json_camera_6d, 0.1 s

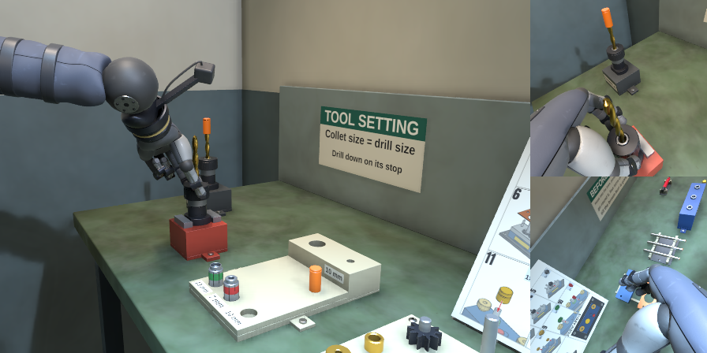R 296 -70 80, 32 48 82, 67 50 -55, 96, tips 15 -12 123, 21 106 124, 4 106 125, -13 107 122, -28 104 102. L -118 17 751, 39 86 33, 28 23 -93, 42, tips 19 -17 125, 24 -74 125, 5 -74 125, -10 -43 56, -22 -41 51. Camera 1169, 1 -97 -24
{"right": {"position": [0.296, -0.070, 0.080], "rotation": [0.672, -0.722, 0.164, 0.670, 0.498, -0.550], "gripper": 0.096, "thumb": [0.015, -0.012, 0.123], "index": [0.021, 0.106, 0.124], "middle": [0.004, 0.106, 0.125], "ring": [-0.013, 0.107, 0.122], "little": [-0.028, 0.104, 0.102]}, "left": {"position": [-0.118, 0.017, 0.751], "rotation": [0.879, -0.452, 0.150, 0.277, 0.231, -0.933], "gripper": 0.042, "thumb": [0.019, -0.017, 0.125], "index": [0.024, -0.074, 0.125], "middle": [0.005, -0.074, 0.125], "ring": [-0.010, -0.043, 0.056], "little": [-0.022, -0.041, 0.051]}}

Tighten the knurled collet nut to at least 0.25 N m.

{"right": {"position": [0.296, -0.069, 0.081], "rotation": [0.672, -0.722, 0.165, 0.670, 0.499, -0.550], "gripper": 0.096, "thumb": [0.015, -0.012, 0.123], "index": [0.021, 0.106, 0.124], "middle": [0.004, 0.106, 0.125], "ring": [-0.013, 0.107, 0.122], "little": [-0.028, 0.104, 0.102]}, "left": {"position": [-0.118, 0.018, 0.751], "rotation": [0.795, -0.497, 0.348, 0.497, 0.203, -0.844], "gripper": 0.050, "thumb": [0.016, -0.014, 0.124], "index": [0.024, -0.079, 0.125], "middle": [0.006, -0.079, 0.125], "ring": [-0.010, -0.041, 0.061], "little": [-0.021, -0.040, 0.055]}}
